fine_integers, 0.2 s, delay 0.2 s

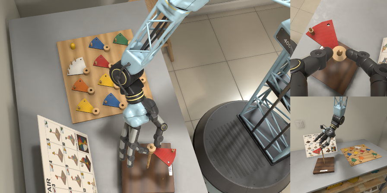R 699 -7 256, -1 68 -74, 100 6 5, 22, tips 0 -22 175, 30 99 175, 0 23 177, -30 99 175. Camera 987 344 1433, -27 -39 -88, -88 47 6
69852,-675,25578,-17189,-18670,-7193,2201,0,-2241,17495,3034,9898,17512,0,2290,17717,-3034,9904,17508

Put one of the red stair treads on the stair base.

69797,-688,17264,-17225,-18667,-7201,704,0,-1081,17103,3034,9894,17515,0,404,17013,-3034,9897,17512
